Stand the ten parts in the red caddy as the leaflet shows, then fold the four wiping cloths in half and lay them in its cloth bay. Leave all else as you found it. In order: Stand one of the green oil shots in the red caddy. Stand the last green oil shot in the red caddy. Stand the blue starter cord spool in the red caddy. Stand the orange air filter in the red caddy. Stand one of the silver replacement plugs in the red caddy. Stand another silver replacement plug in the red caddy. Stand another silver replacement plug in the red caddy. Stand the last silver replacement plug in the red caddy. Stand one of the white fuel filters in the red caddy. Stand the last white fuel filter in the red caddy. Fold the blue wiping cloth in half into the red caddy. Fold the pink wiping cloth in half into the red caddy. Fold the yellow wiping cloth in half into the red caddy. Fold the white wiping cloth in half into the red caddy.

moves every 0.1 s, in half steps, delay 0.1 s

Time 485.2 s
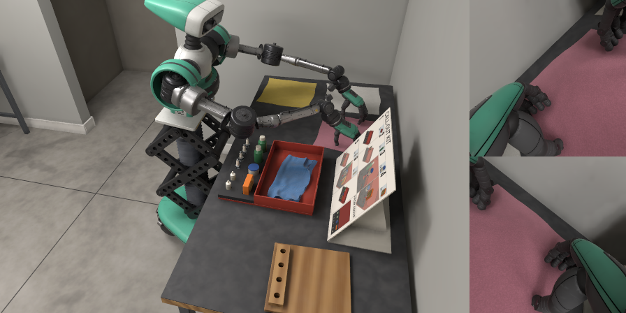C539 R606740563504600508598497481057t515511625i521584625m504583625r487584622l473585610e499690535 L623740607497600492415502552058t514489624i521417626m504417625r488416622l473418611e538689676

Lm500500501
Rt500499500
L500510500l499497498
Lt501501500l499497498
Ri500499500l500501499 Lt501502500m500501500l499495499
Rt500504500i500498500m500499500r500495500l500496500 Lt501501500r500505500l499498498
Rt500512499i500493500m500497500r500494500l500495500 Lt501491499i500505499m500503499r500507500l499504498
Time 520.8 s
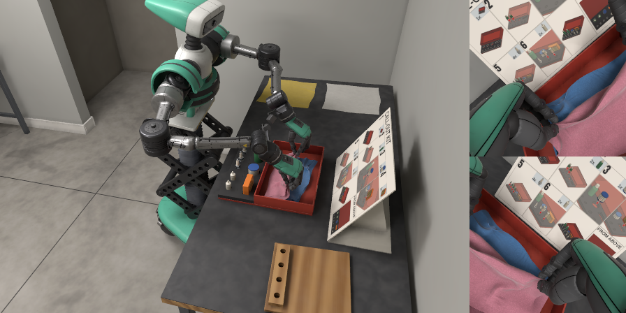C539 R540725491502600509599499489000t516535624i521548625m503545625r487547622l473549609e432675494 L554727535498600492410502544000t517467624i523453624m505455625r487453622l472451610e530674636

R527528492 L515520496
R526528494 L515518496499500502500
R523524494499500502500 L514514498
R519520494 L511512498
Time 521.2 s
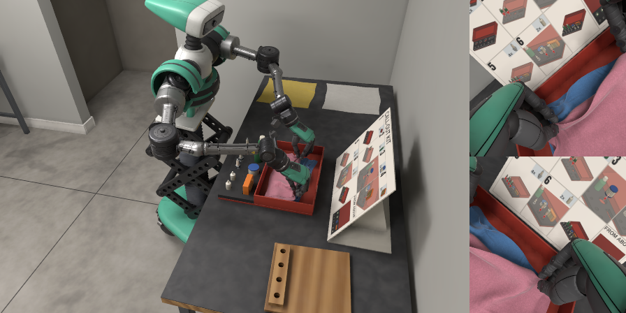C539 R546731489502600509599499490000t516535624i521548625m503545625r487547622l473549609e438679494 L557732534496600492410500544000t517467624i523453624m505455625r487453622l472451610e529677635

R515512496 L507510497
R508508499500500500500 L504506498
R504504498
L500500500
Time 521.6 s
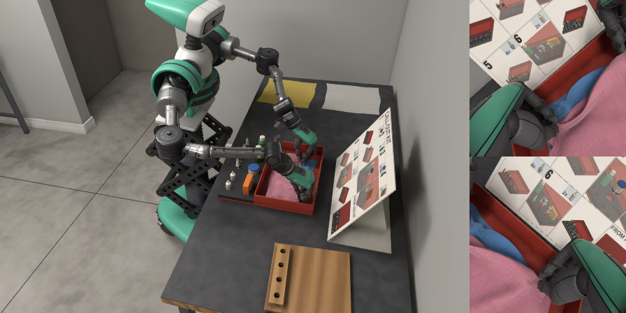C539 R549734488501600509599500490000t516535624i521548625m503545625r487547622l473549609e441681495 L559733534496600492410500544000t517467624i523453624m505455625r487453622l472451610e529678634

hold
hold
Ri498486494m502495497 L503498500502500501500
Rt502521493i499491496m502498498r500501500l500502501 L508498499t501480493i497508496m500502498r500498500l500498500
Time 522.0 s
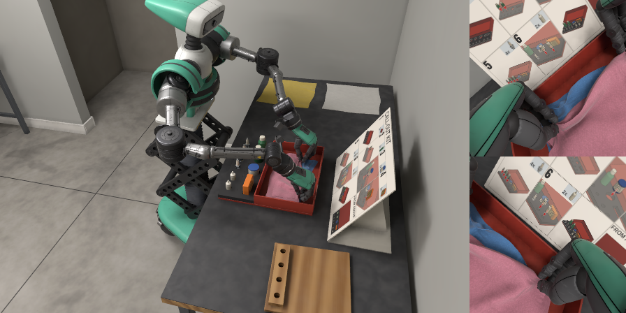C539 R549734488501600509599500490000t516535624i521547625m503545625r487547622l473549609e441681495 L559734534496600492410500544000t517467624i523453624m505455625r487453622l472451610e528678634

Rt500508498i500506501m501507500r500509500l499507501 L510498497t499492498i498496500m499491500r500492500l499492500
Rt499495500i500517501m500515500r500515500l500517500 L508500499t499504500i499483501m499482501r499480502l499485500
Rt499492500i500518501m500515500l500514500 Lt499507501i500481502m499482501r500485500l500483500
Rt499489500i499514499m500515500r501510500 Lt499510502i500484500m500486501r500490499l501489500
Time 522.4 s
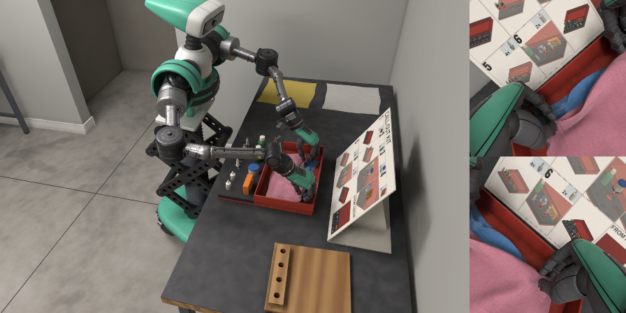C539 R549734488501600509599500490011t515533624i522561626m504557624r487560621l472563609e441681495 L560734533496600493410499544013t515467624i521439626m504440625r487437623l472437610e528678633

Rt500495500i499505499r500507500l500505500 Lt500505501i500494500m500494500
R502500501m500509501 Lt500501500i500500499m500498500
Rm500508502r500502500 L503500500i500502500
Rm500507502 Lm500501500
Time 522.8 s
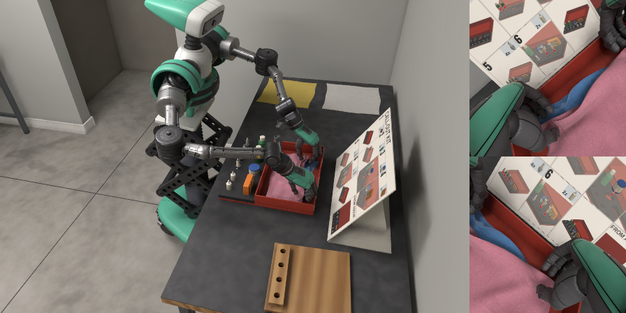C539 R549734488502600509599499489022t515528624i521566625m504564624r487566621l472568609e440680495 L560733533496600493410500544023t515472624i521434625m504434625r487434621l473433610e528678633

Rm500507502
Ri500499501
Rm499506502
hold
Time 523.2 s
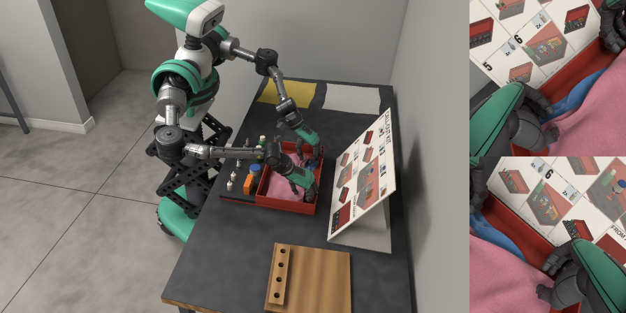C539 R549734488502600509599499490023t515528624i521566626m504567625r488566622l472568609e441680495 L560733533496600493410500544022t515472624i521435626m504435625r487434621l473433610e528678633

R504498498m499504501 L503498500
R504494498 L507496497
R507490497m499502500 L512492496
R507484497 L515486496
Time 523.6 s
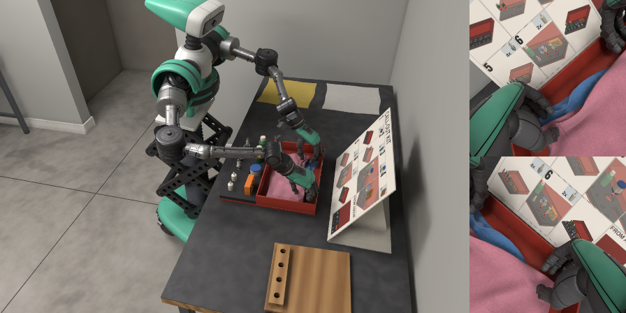C539 R549733488501600509599500490024t515528624i521565626m504568626r488566622l472568609e441680495 L562733533496600493410499544022t515472624i521435626m504435625r487434621l473433610e527678632

R507478497m500501500 L512480496
R506470499 L508472499e500480497
R502462501m501498500 L503462500
R493452503m500497500 L497450500
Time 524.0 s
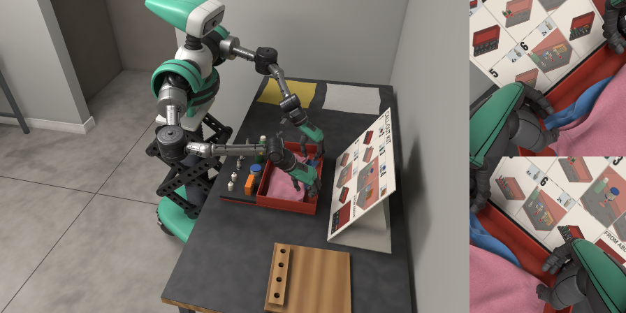C539 R551727488501600509599500490024t515528624i521565626m504569626r488566622l472568609e442679495 L564727532496600493410499544022t515472624i521435626m504435625r487434621l473433610e527674631

R490446503 L493444503
R490446503 L492446504
R492458501 L492458504
R494476501 L494478501
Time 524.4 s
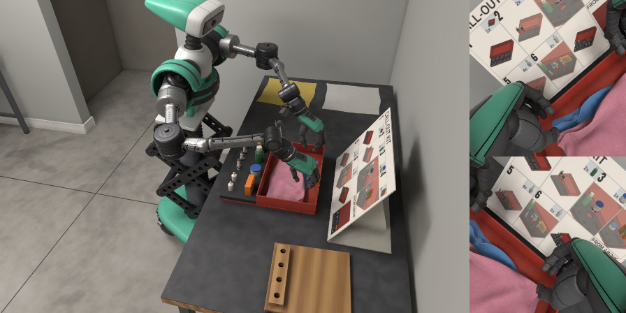C539 R549716488501600508599499489023t515528624i521565626m504566626r488566622l472568609e441677494 L562716533496600493410500544022t515472624i521435626m504435625r487434621l473433610e528670632

hold
hold
L500500500
R500498503t500496500i500505499m500504499r500504500l500505500 L500498503t500504500i500496500m500495500r500495500l500495500
R499496509t500490500i500510499m500510499r500510500l500510500 L498496510t500510500i500490500m500490500r500490500l500490500
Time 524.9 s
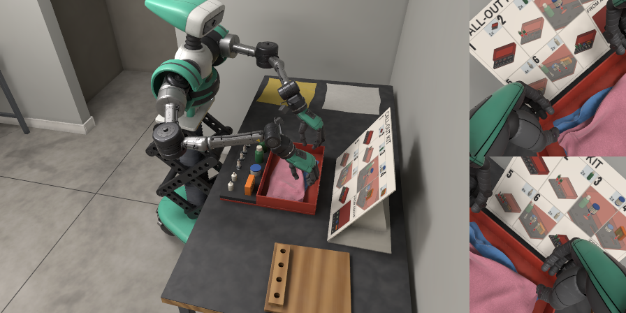C539 R548716488501600509599500489024t515527624i521566626m504567626r488567622l472569609e440677494 L562715533496600493410499544023t515472624i521434626m504434625r487434621l473432610e528669632

R498490520t500485501i500515500m500515500r500513500l500515500 L497490522t500515500i500485500m500485500r501487500l500485500
R495482535t500488500i500512500r500512500 L494482537498500499500t500513500i500487500m500488500r500488500l500488499
R492474553 L492476553r500492500e530484558
R490468571 L490468571498500499500r500496500e533478575
